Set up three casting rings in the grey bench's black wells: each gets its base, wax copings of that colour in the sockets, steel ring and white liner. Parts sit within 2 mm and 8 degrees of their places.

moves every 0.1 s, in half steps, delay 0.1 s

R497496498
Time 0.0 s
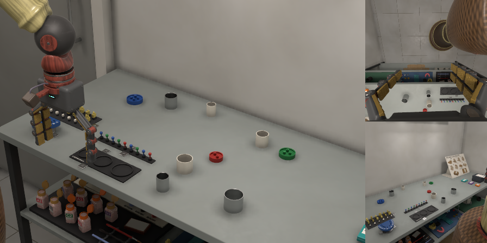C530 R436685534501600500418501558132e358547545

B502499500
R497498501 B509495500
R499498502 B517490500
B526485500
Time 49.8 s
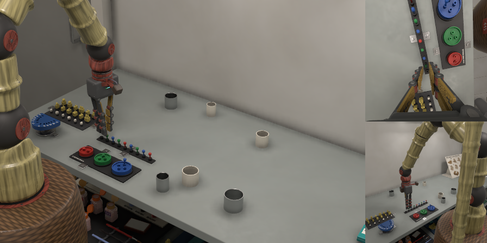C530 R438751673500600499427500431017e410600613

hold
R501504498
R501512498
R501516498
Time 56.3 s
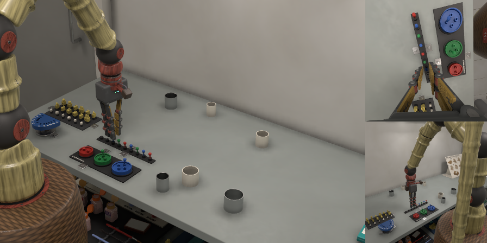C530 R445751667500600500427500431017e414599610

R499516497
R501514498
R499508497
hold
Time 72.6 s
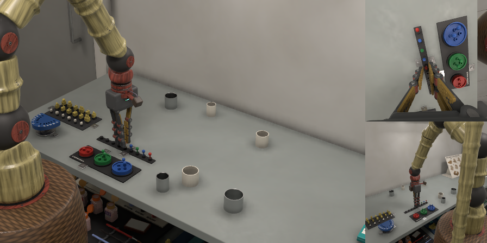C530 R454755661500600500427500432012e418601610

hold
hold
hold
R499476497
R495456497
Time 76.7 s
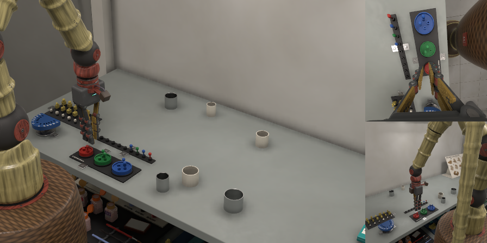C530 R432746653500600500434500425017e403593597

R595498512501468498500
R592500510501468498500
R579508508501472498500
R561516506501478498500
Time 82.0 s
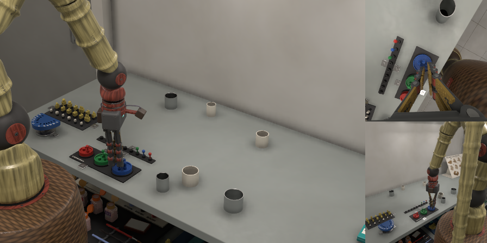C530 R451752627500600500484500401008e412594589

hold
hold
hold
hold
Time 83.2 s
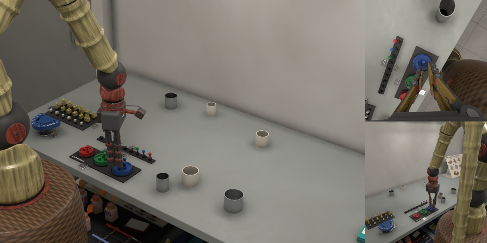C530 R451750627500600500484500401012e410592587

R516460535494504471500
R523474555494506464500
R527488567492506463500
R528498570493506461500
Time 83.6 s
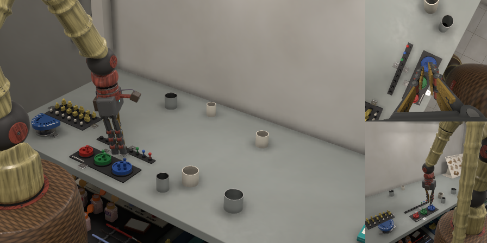C530 R454743634517598496482500402014e404592587

R529506568493504461500
R525520559495504462500
R520532549494504464500
R513534529496504472500
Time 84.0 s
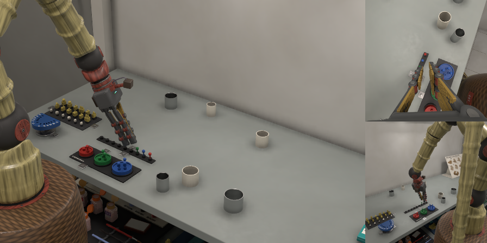C530 R460746650545588489478499402017e404603603

R507528509498502480500
R502516497
Re498520499
hold
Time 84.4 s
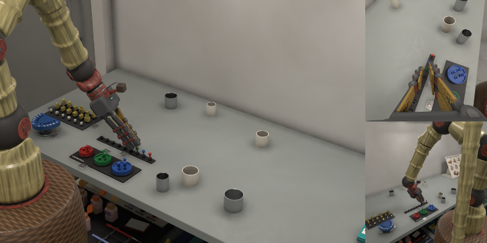C530 R461752653556582486476499403017e404608607

hold
R499504497
R499508497
R498514496
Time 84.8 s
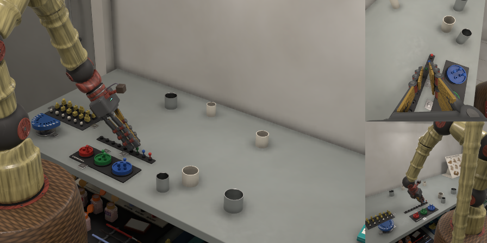C530 R461752653555582486476500403017e403609607

R498516496
R499514495
R500508496
R501502498501500498500
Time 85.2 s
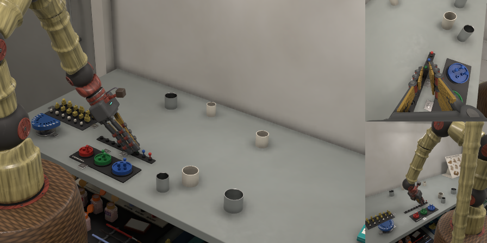C530 R461756653555582486476500403017e404611609

hold
hold
R499496497500500500490
hold
hold
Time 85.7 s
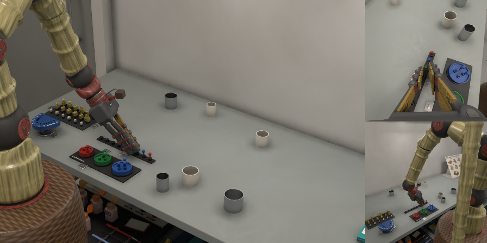C530 R461756653556582486476500403017e404611609

R502498497
hold
hold
hold
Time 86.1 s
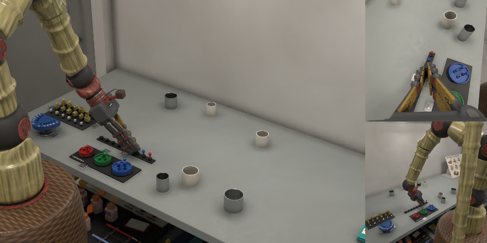C530 R461756653556582486476500403009e404612609

hold
R499498497500500500497
hold
hold
R501476498
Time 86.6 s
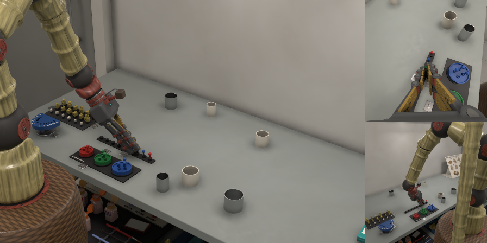C530 R461756653556582486476500403008e404612609

R498454496e492476474
R483442490502494501500e480468455
R463446480500488500500e472470446
R441460470500484500500
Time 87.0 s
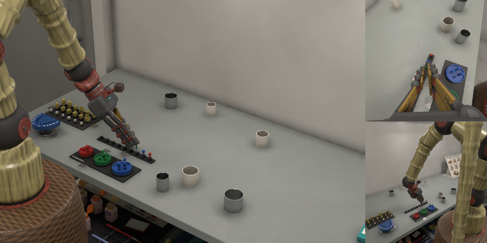C530 R458748652556582488479500402008e400605600

R424480464499484502500
R417492460499482502500
R419498461500482500500
R430508465500484500500
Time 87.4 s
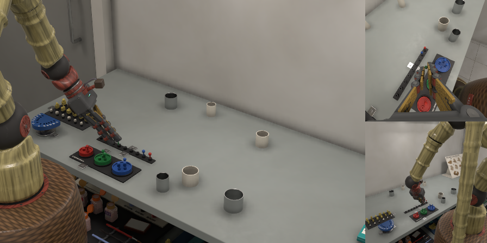C530 R444744646557582495490500400008e394602590

R446518473499488502500
R470524484499492502500
R488522493499496502500
R497512498
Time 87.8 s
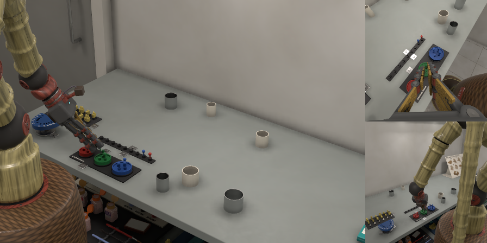C530 R433748641558581500500500400008e391603586

hold
hold
hold
R502498497
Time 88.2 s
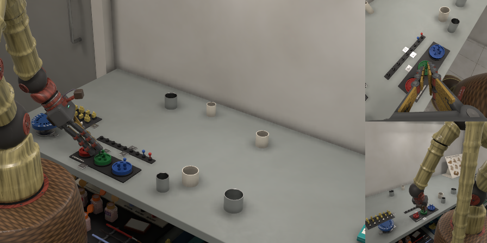C530 R432749641558582500500500400008e391603587

R502502497
R499504497
R499506497
R499508497
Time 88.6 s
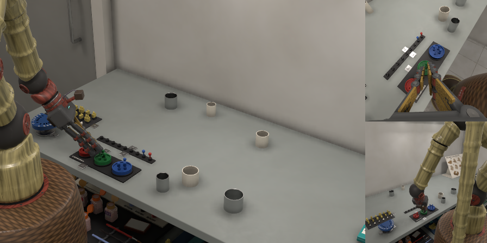C530 R432750641557582500500500400008e391604587

R500508496
R500508496
R501506498
R501506498
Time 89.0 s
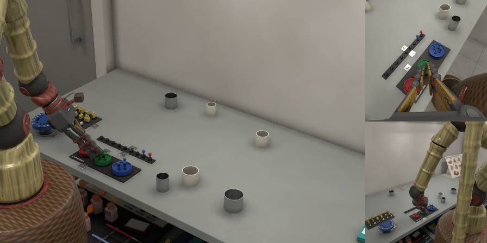C530 R432752640558582500500500400008e391605589

hold
R501500498500500500504
hold
hold
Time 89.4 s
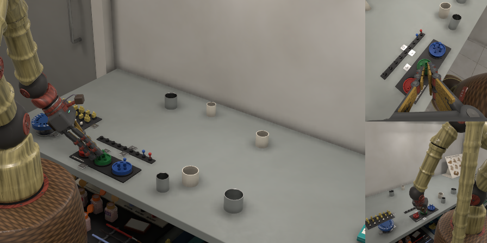C530 R432753640558582500500500400008e391605590

hold
hold
hold
R499496497
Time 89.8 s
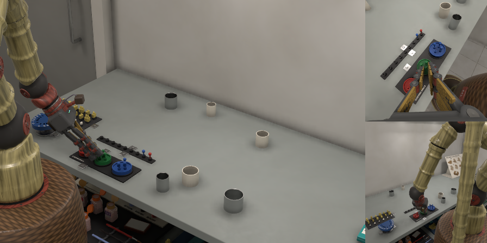C530 R432753641558582500500500400012e391606590

hold
hold
hold
hold
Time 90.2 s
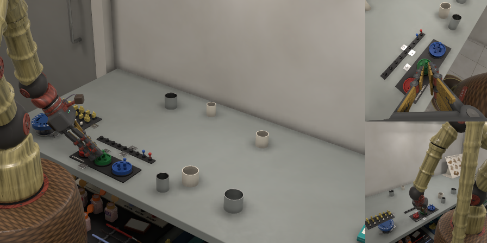C530 R432753640558582500500500400012e391605590

hold
hold
hold
hold
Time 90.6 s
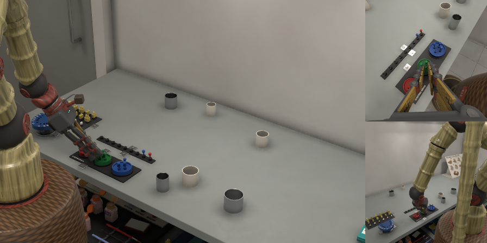C530 R432753640558582500500500400012e391605590

hold
R502476497
R505454499500500500505
R523446504500506500500
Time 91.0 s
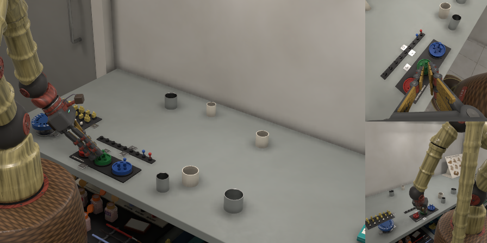C530 R432752640558582500500500400012e391605589

R549458508500512500500
R575476519500516500500
R592490525499518497500
R601502525499518497500
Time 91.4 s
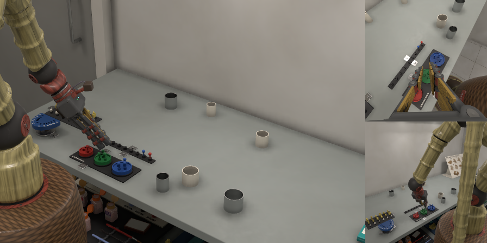C530 R444743643557582495492500400017e395601590

R598510523500518496500
R580522518502516497500
R558534511502512497500
R532534505501508498500
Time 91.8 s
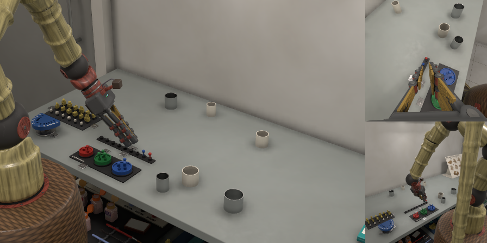C530 R463747649557582488479500402017e403606602

R512528500501506498500
R501514498
hold
hold
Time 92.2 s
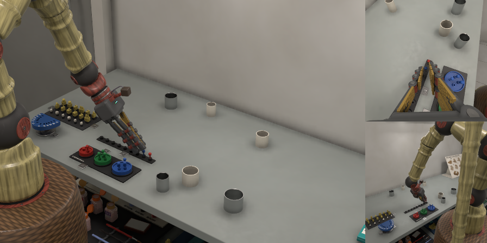C530 R466752649557581486476500403017e405609605

hold
R502506497
R504514498
R502520497
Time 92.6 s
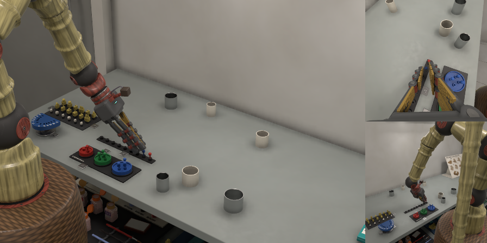C530 R466753649557581486476500403017e405610606

R501516498
R499508497
hold
R499498497500500500500
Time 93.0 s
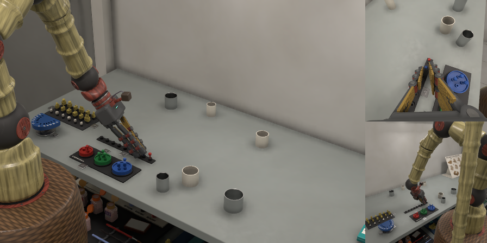C530 R466756649557581486476500403017e406612607

R501498498500500500490
hold
hold
hold
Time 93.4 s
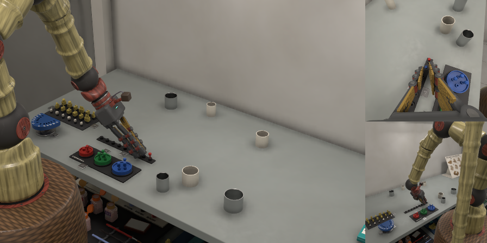C530 R466756649557581486476500403017e406612608

hold
hold
hold
hold
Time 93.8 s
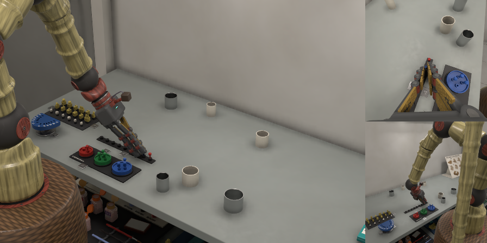C530 R466756649557581486476500403009e406612608

hold
hold
R499476497
R498456496500502500500e490480478
R490450489500516500500
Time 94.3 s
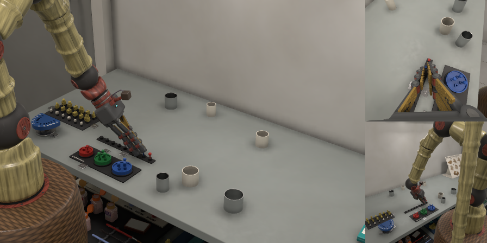C530 R466752649557581486476500403008e405609605

R479460476500530500500
R471476471500538500500
R465488465498540499500
R462496461498540499500
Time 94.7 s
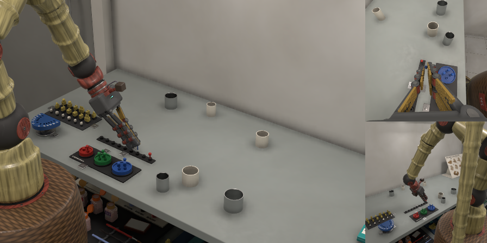C530 R460747644552581472453500412008e403607604

R461498460500540500500
R459500459499540502500
R461500463499538502500
R471508471500532500500
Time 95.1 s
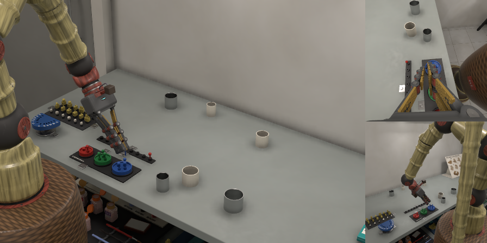C530 R452747637542581459431500428008e403607606

R482512480500524500500
R491510488499514502500
hold
hold
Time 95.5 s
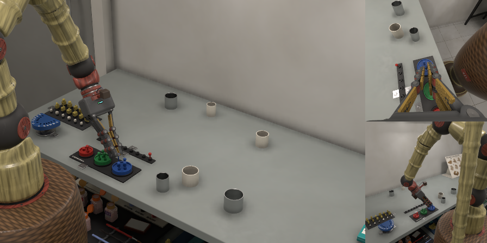C530 R449749634537581454423499436008e404608608

hold
R499498497
R501502498
R501506498
R501508498
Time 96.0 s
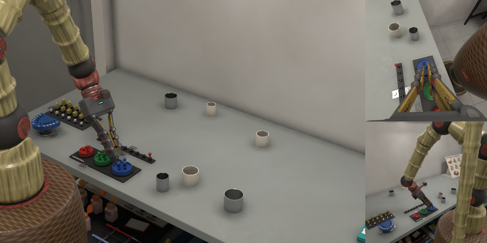C530 R449750634537581454423499436008e404609609

R501508498
R501508498
R499506497
R500504496
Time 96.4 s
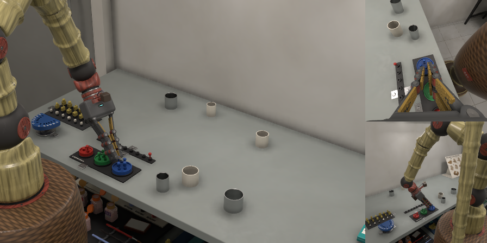C530 R449752635537581454423499436008e404610610

R500502496
hold
R501498498501500498504
hold
